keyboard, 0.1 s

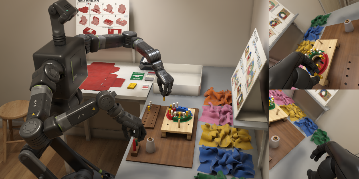R -43 829 1150, 0 100 0, 100 0 -5, 30, tips 15 24 124, 23 69 126, 6 69 125, -10 40 66, -21 39 59. L 124 879 1627, 1 100 0, -60 1 80, 4, tips 16 -36 124, 24 -54 125, 6 -55 125, -10 -40 60, -21 -39 54. Base. Camera 1039, -2 46 89, 100 5 0

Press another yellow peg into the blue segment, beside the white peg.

R> x1 L> d20 r1 s5 x4 thumb 0 -1 0 middle -1 1 -1 ring 0 0 -2 little 0 -1 -1
